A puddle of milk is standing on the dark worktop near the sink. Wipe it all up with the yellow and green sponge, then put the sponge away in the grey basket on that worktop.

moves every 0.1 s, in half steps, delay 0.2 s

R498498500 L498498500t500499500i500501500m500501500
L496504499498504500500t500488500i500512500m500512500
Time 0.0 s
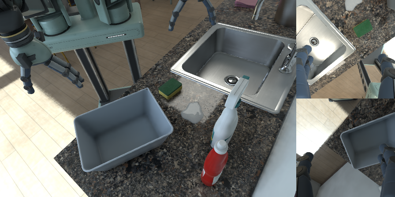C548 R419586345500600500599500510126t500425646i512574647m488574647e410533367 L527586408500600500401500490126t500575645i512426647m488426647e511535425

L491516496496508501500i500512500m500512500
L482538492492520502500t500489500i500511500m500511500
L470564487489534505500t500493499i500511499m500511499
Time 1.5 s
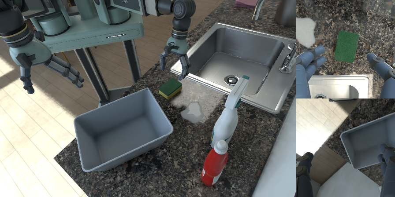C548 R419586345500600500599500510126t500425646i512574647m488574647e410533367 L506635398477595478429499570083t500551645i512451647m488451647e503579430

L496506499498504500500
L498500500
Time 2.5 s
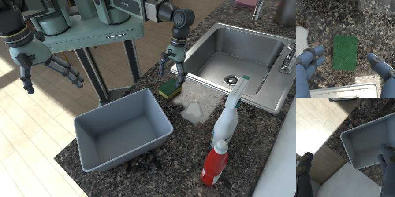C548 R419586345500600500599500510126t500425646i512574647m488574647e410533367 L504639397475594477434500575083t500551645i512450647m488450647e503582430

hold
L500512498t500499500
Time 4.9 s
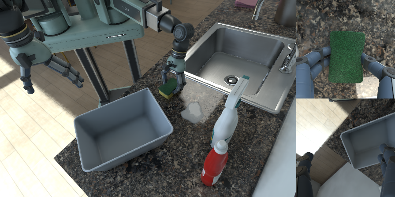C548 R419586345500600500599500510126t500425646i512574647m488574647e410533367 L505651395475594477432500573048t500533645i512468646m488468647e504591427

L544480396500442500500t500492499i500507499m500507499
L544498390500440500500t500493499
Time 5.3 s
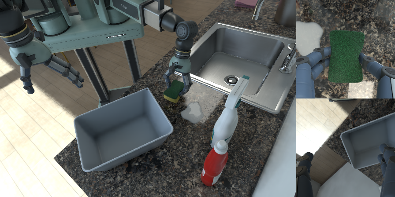C548 R419586345500600500599500510126t500425646i512574647m488574647e410533367 L511646382482594472415499553043t500530645i512470646m488470646e507587416

L523506443498466499500m500503500
L513502468t500498500i500502500m500502500
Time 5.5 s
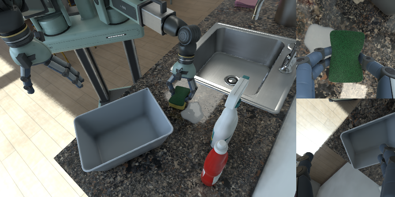C548 R419586345500600500599500510126t500425646i512574647m488574647e410533367 L515647373486594469408499539043t500530645i512471646m488470646e508588411

hold
Lt500497499
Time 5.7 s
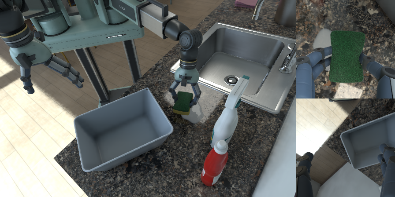C548 R419586345500600500599500510126t500425646i512574647m488574647e410533367 L517648368490594467405500530045t500532646i512470647m488470647e508589408

Lt500497499i500502499
Lm500502499
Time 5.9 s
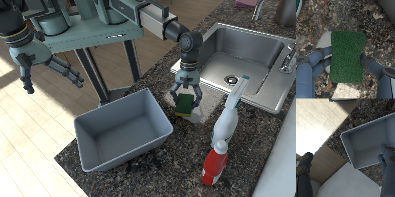C548 R419586345500600500599500510126t500425646i512574647m488574647e410533367 L517648367490594467404500528046t500533646i512469647m488469647e508589408

hold
L500504500t500492499i500506499m500505499
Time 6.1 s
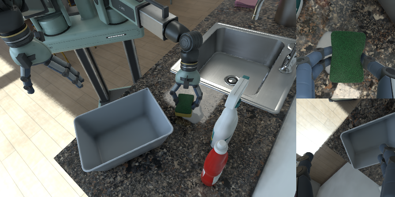C548 R419586345500600500599500510126t500425646i512574647m488574647e410533367 L517648367491594467404500528047t500533646i512469647m488469647e508589408

L500516500t500489498i500508499m500508499
L507526504t500488498i500509499m500509499
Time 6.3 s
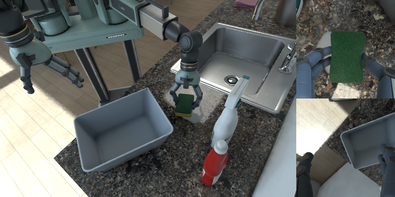C548 R419586345500600500599500510126t500425646i512574647m488574647e410533367 L517648367491594467404500528048t500534646i512468647m488468647e508589408

L517530508t500491498i500507499
L533524514t500494499i500505499m500505499
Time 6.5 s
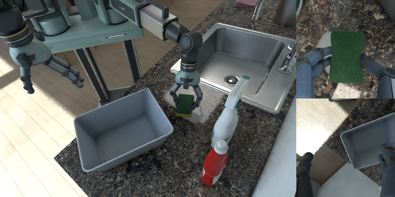C548 R419586345500600500599500510126t500425646i512574647m488574647e410533367 L517650367491594467404500528044t500531646i512470647m488470647e508591408

L547514521t500495499
L555506515t500497499i500503499m500503499
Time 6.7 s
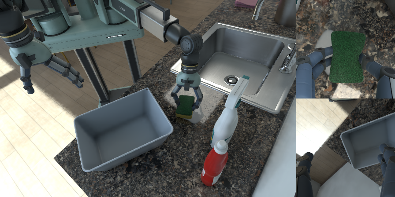C548 R419586345500600500599500510126t500425646i512574647m488574647e410533367 L519652368490594467404500528041t500530645i512471647m488472647e510593408

L555502498i500502500m500502500
L552500477t500497500
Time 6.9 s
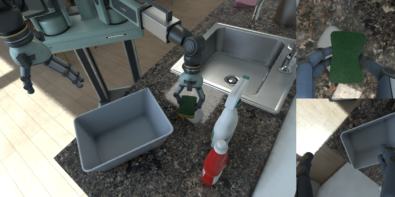C548 R419586345500600500599500510126t500425646i512574647m488574647e410533367 L523653369490594467404500528042t500530645i512471646m488472647e514593409

L547498459m500502500
L529498451t500496500
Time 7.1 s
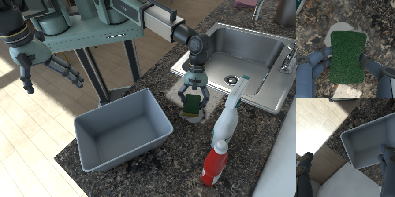C548 R419586345500600500599500510126t500425646i512574647m488574647e409533367 L527654369490594467404500528044t500532645i512471647m488471647e518594408

L502500450t500496499
L473500457i500502499
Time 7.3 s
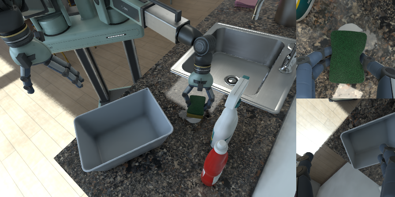C548 R419586345500600500599500510126t500425646i512574647m488574647e410533367 L531653366490594467404500528045t500533646i512470647m488470647e521594404

L452500465m500502499
L443498486
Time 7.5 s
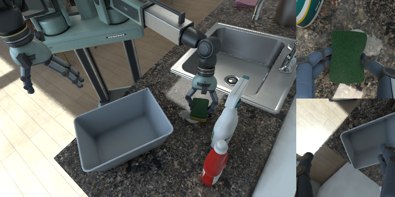C548 R419586345500600500599500510126t500425646i512574647m488574647e410533367 L531654362490594467404500528046t500533646i512470647m488470647e521594401

L442498508i500503500
L448498532t500494499i500506499m500505499
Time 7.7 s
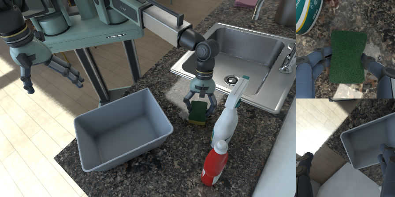C548 R419586345500600500599500510126t500425646i512574647m488574647e410533367 L527654359491594467404500528047t500533646i512469647m488469647e517594399

L452500547t500490498i500508499m500508499
L469500549i500509499m500509499
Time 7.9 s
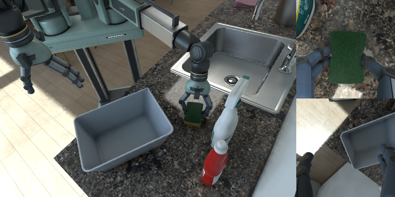C548 R419586345500600500599500510126t500425646i512574647m488574647e410533367 L523654360491594467404500528047t500533646i512468647m488469647e513593401

L489498540m500508499
L506498525t500494499i500505499m500505499
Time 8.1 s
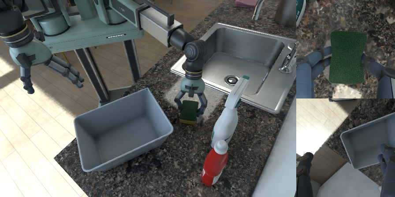C548 R419586345500600500599500510126t500425646i512574647m488574647e410533367 L519654364491594467404501528044t500531645i512470647m488470647e509594405

Lt500496499i500503499m500503499
Lt500497500m500502500
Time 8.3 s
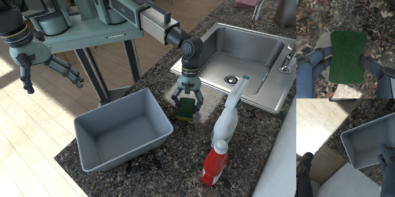C548 R419586345500600500599500510126t500425646i512574647m488574647e410533367 L519654367491594467404501528041t500530645i512472647m488472647e509593408

Li500502500
L500498502t500497500m500502500
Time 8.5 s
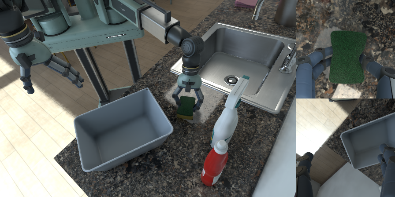C548 R419586345500600500599500510126t500425646i512574647m488574647e410533367 L519654368490594467404500528043t500531645i512471647m488471646e510593408

hold
hold
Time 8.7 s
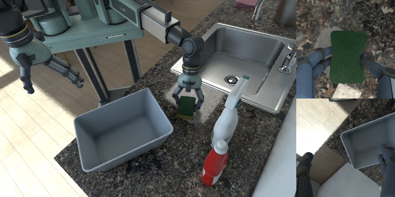C548 R419586345500600500599500510126t500425646i512574647m488574647e410533367 L519654368490594467404500528045t500532646i512470647m488470647e510593408

L498488500t500496499
L498472499i500503499
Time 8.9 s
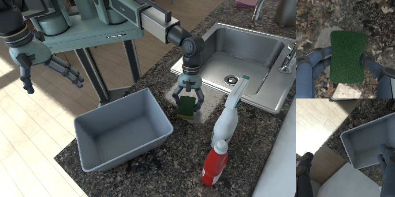C548 R419586345500600500599500510126t500425646i512574647m488574647e410533367 L519653368490594467404500528046t500532646i512470647m488470647e510593408

L493444498t500496499
L489416497m500503499
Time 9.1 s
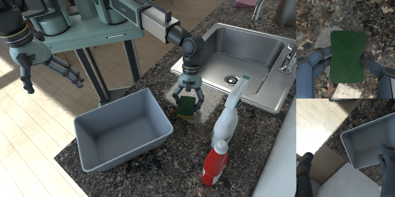C548 R419586345500600500599500510126t500425646i512574647m488574647e410533367 L519653368491594467404500528046t500533646i512470647m488470647e510592408

L480392495500498500500
L470378489i500503500
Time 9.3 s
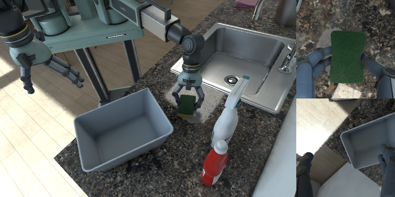C548 R419586345500600500599500510126t500425646i512574647m488574647e410533367 L519648368491594467404500528047t500533646i512469647m488470647e509588408

L454378483
L440384474t500494499i500505499m500504499
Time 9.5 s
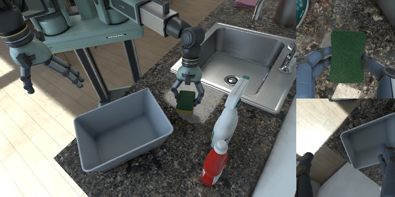C548 R419586345500600500599500510126t500425646i512574647m488574647e410533367 L518640368491594467404500528047t500533646i512469647m488469647e508580408

L421400466500498500500m500505499
L405418458
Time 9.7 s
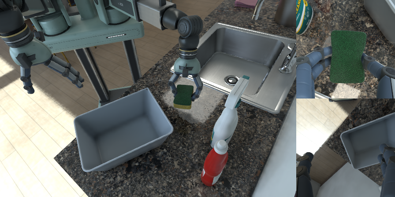C548 R419586345500600500599500510126t500425646i512574647m488574647e410533367 L514630366491594467404500527047t500533646i512469647m488469647e504572406

L391442451
L381462447m500504500
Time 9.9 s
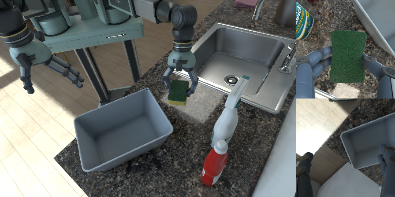C548 R419586345500600500599500510126t500425646i512574647m488574647e410533367 L508622363491594467404501527046t500533646i512470647m488470647e498566404

L379480444500498502500i500504500
L376494443t500495499
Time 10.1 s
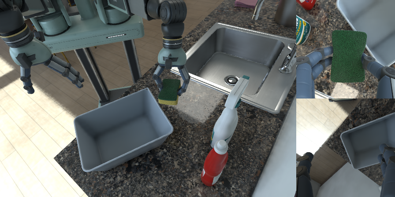C548 R419586345500600500599500510126t500425646i512574647m488574647e410533367 L499617359492594467404501526046t500533646i512470647m488470647e490563400

L376504443m500503499
L376508443i500503499
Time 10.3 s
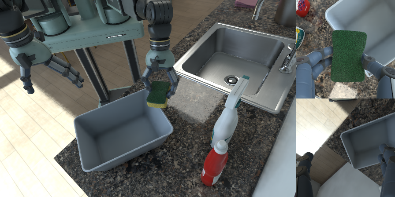C548 R419586345500600500599500510126t500425646i512574647m488574647e410533367 L489616355491594467403500526046t500533646i512470647m488470647e482562396

L381508447t500496499
L393508453500500500500
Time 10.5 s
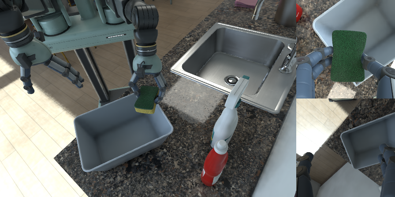C548 R419586345500600500599500510126t500425646i512574647m488574647e410533367 L479616350491594467403500525046t500533646i512470647m488469647e474563392

L416506463
L442504473t500493499i500505499m500505499
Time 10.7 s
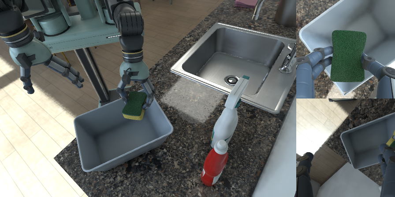C548 R419586345500600500599500510126t500425646i512574647m488574647e410533367 L469617345491594467403500525047t500533646i512469647m488469647e467564389

L467500486t500490498i500507499m500507499
L484498494m500508499
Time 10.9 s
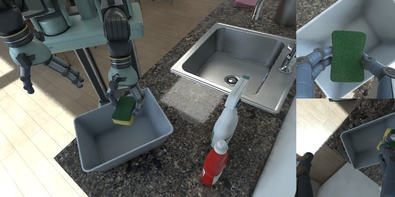C548 R419586345500600500599500510126t500425646i512574647m488574647e410533367 L463618342492594467403500525047t500533646i512469647m488469647e462564386

Lm500507499
Lt500494499i500505499m500505499
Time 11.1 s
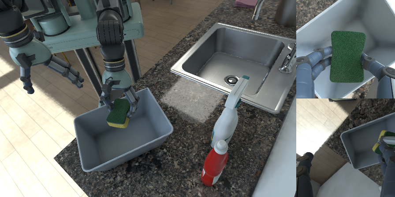C548 R419586345500600500599500510126t500425646i512574647m488574647e410533367 L460618341492594467403500525044t500531646i512470647m488470647e461564386

Lt500496500i500503500m500503500
hold
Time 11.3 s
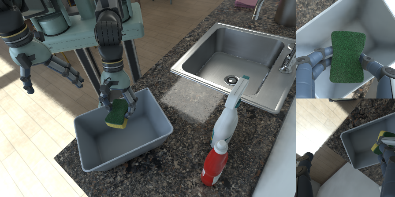C548 R419586345500600500599500510126t500425646i512574647m488574647e410533367 L460618341491594467403500525042t500531645i512471647m488471647e461564386

L500506500t500497500i500502500m500502500
L500518498
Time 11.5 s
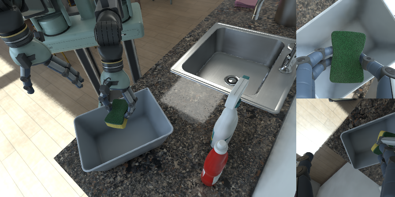C548 R419586345500600500599500510126t500425646i512574647m488574647e410533367 L459618341491594467403500525044t500532646i512471647m488471647e461564386

L499542496
L498572492t500496499
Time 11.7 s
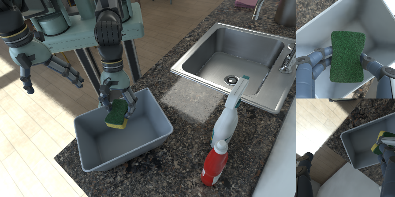C548 R419586345500600500599500510126t500425646i512574647m488574647e410533367 L460618341491594467403500525045t500532646i512470647m488470647e461565385

L497598488m500503499
L497618486t500496499
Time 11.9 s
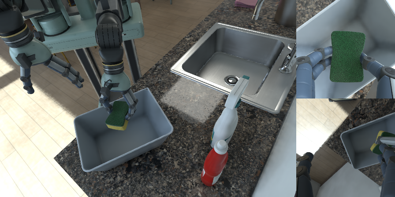C548 R419586345500600500599500510126t500425646i512574647m488574647e410533367 L460622341491594467403500525046t500532646i512470647m488470647e461569385

L497620486t500496499
L497612488
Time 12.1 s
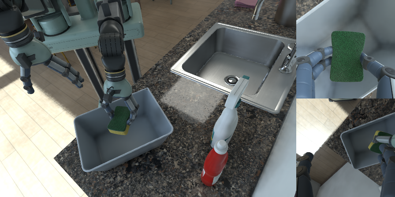C548 R419586345500600500599500510126t500425646i512574647m488574647e410533367 L459630339491594467403500526046t500533646i512470647m488470647e461577384

L498590492i500502499
L499566496
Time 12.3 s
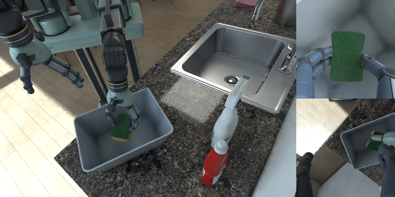C548 R419586345500600500599500510126t500425646i512574647m488574647e410533367 L459641338491594467403500526047t500533646i512470647m488469647e460585383

L498542499
Li500504499
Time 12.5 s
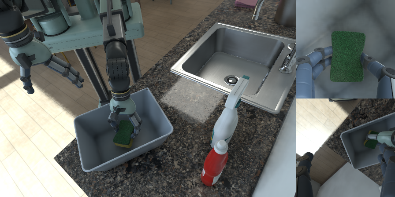C548 R419586345500600500599500510126t500425646i512574647m488574647e410533367 L459648337491594467403500526047t500533646i512469647m488469647e460590382

Lt500493499i500505499m500505499
Lt500492499i500506499
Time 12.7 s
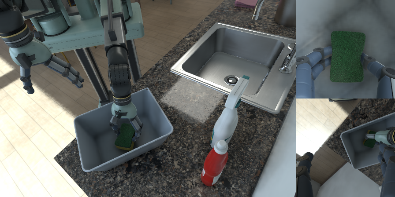C548 R419586345500600500599500510126t500425646i512574647m488574647e410533367 L459652337491594467403500526047t500533646i512469647m488469647e460592382

hold
Lt500494499
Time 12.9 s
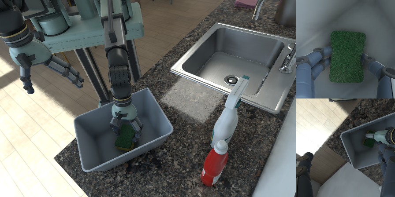C548 R419586345500600500599500510126t500425646i512574647m488574647e410533367 L459652337491594467403500526046t500533646i512469647m488470647e460592382

Lt500495499i500504500
Lt500501500i500499500m500499500
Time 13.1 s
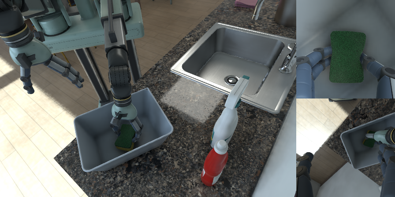C548 R419586345500600500599500510126t500425646i512574647m488574647e410533367 L459652337491594467403500526045t500532646i512470647m488470647e460592382

Lt500510500i500489500m500490500
Lt500516500i500484500m500483500
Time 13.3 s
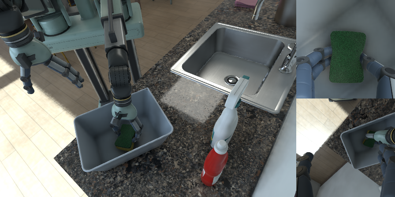C548 R419586345500600500599500510126t500425646i512574647m488574647e410533367 L459652337491594467403500525045t500532646i512470647m488470647e460592382

Lt500514499i500485499m500485499
Lt500510499m500489499
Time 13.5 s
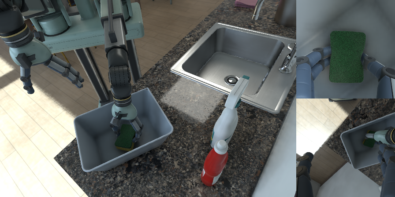C548 R419586345500600500599500510126t500425646i512574647m488574647e410533367 L459652337491594467403500525057t500538646i512464647m488464647e460592382

Lt500504500i500496500m500496500
Lt500501500
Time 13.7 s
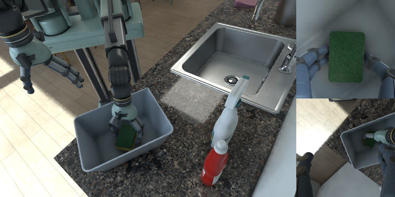C548 R419586345500600500599500510126t500425646i512574647m488574647e410533367 L459652337491594467403500525076t500547646i512454647m488454647e460592382

L500496502
L500488502
